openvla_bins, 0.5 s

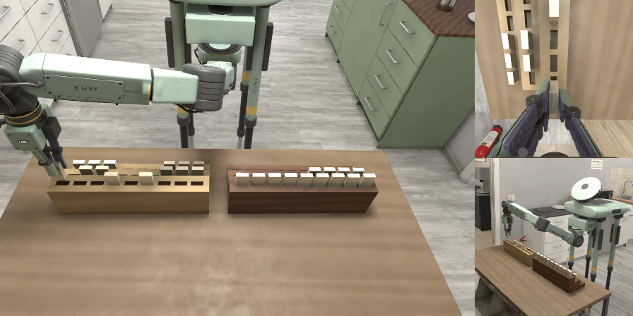R -414 18 726, -7 67 74, 5 74 -67, 11. Base. Camera 742, 7 -67 -74

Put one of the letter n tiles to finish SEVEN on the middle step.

193 102 112 128 128 128 1 128 128 128
